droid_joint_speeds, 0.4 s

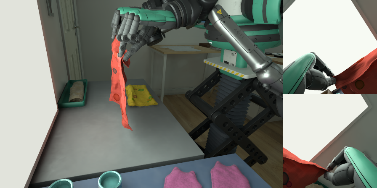R joints 66 23 -63 123 -1 -105 60, 518 -31 1036, 49 -15 -86, 87 -1 50, 0, tips 15 38 125, 17 51 126, 7 45 62, -10 43 56, -22 42 51. L joints 21 36 -10 137 13 -76 32, 520 209 1016, 50 0 -87, -87 1 -50, 0, tips 15 -39 126, 17 -52 126, 6 -44 67, -10 -42 59, -21 -40 53. Torso joints 238. Base. Camera 579 633 1089, -22 -89 -39, -97 23 2

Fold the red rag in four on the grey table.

[0.00, 0.06, 0.03, -0.01, 0.04, 0.07, -0.01, 1.00, 0.000, 0.000, 0.000, 0.000, 0.000, 0.000, 0.000, 0.000, 0.000, 0.000, 0.000, 0.000, 0.000, 0.000, 0.000, 0.09, -0.05, -0.10, -0.06, -0.06, -0.02, 0.01, 1.00, 0.000, 0.000, 0.000, 0.000, 0.000, 0.000, 0.000, 0.000, 0.000, 0.000, 0.000, 0.000, 0.000, 0.000, 0.000, 0.000, -0.016, 0.018, 0.000]
